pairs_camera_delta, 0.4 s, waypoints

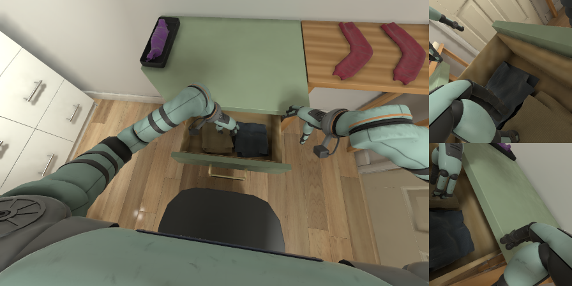R 250 -47 449, 4 33 94, -36 -88 32, 81, tips 13 -10 104, 18 88 105, 3 88 105. L 46 -40 550, 3 33 94, -99 -10 7, 24, tips 13 -21 104, 18 -58 105, 3 -58 105. Base. Camera 1201, -4 -33 -94

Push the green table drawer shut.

R: position x=+0 y=+0 z=+0 thumb thumb_x=+0 thumb_y=+0 thumb_z=+0 index index_x=+0 index_y=+1 index_z=+0 middle middle_x=+0 middle_y=+0 middle_z=+0 | L: position x=-46 y=-35 z=-88 rotation rx=-0.6 ry=-1.5 rz=-6.3 thumb thumb_x=+0 thumb_y=+0 thumb_z=+0 index index_x=+0 index_y=-1 index_z=+0 middle middle_x=+0 middle_y=+1 middle_z=+0 | base forward=+0 left=+0 turn_left=+0.0
